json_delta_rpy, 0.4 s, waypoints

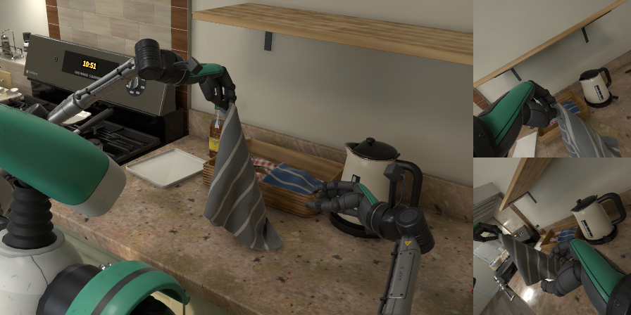R 531 -270 1147, -18 95 -26, 98 18 -1, 50, tips 15 14 125, 21 79 126, 4 79 126, -12 80 122, -28 81 109. L 583 -5 1269, 40 -25 -88, -90 9 -44, 0, tips 15 -46 121, 22 -58 125, 4 -55 123, -13 -53 122, -27 -55 110. Base. Camera -314 -604 1638, 77 48 -42, 55 -84 4

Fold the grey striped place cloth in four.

{"right": {"position": {"x": -0.1, "y": 0.1, "z": 0.0}, "thumb": {"thumb_x": -0.1, "thumb_y": -0.3, "thumb_z": 0.0}, "index": {"index_x": 0.0, "index_y": 0.2, "index_z": 0.0}, "middle": {"middle_x": 0.0, "middle_y": 0.1, "middle_z": 0.0}, "ring": {"ring_x": 0.0, "ring_y": 0.2, "ring_z": 0.0}, "little": {"little_x": 0.0, "little_y": 0.2, "little_z": 0.0}}, "left": {"position": {"x": -15.4, "y": 19.0, "z": 34.4}, "rotation": {"roll": -0.5, "pitch": -3.9, "yaw": -0.9}, "thumb": {"thumb_x": 2.4, "thumb_y": -11.0, "thumb_z": -4.7}, "index": {"index_x": -1.3, "index_y": 10.2, "index_z": -3.7}, "middle": {"middle_x": 0.0, "middle_y": 0.7, "middle_z": -0.4}, "ring": {"ring_x": 0.0, "ring_y": 0.1, "ring_z": 0.0}, "little": {"little_x": -0.1, "little_y": 0.1, "little_z": 0.0}}, "base": {"forward": -0.1, "left": 0.0, "turn_left": 0.0}}
